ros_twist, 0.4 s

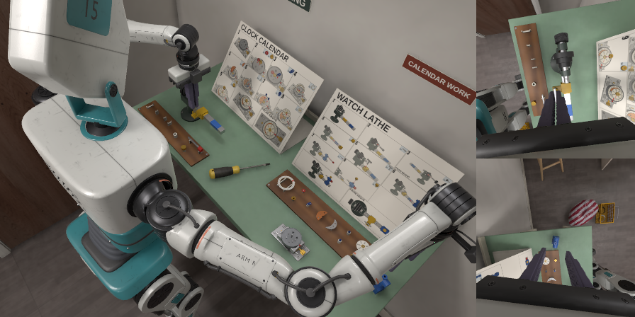R 390 -637 190, 0 0 -100, -94 34 0, 50. L 431 151 136, 0 0 -100, 99 -11 0, 5. Base. Camera -119 -585 1003, 44 42 -79, 70 -72 1

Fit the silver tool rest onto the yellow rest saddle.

right_twist: {linear: {x: 0.000, y: 0.000, z: 0.000}, angular: {x: 0.00, y: 0.00, z: 0.00}}
right_gripper: {position: 0.050}
left_twist: {linear: {x: 0.000, y: 0.000, z: -0.023}, angular: {x: 0.00, y: 0.00, z: 0.00}}
left_gripper: {position: 0.000}
cmd_vel: {linear: {x: 0.000, y: 0.000}, angular: {z: 0.000}}
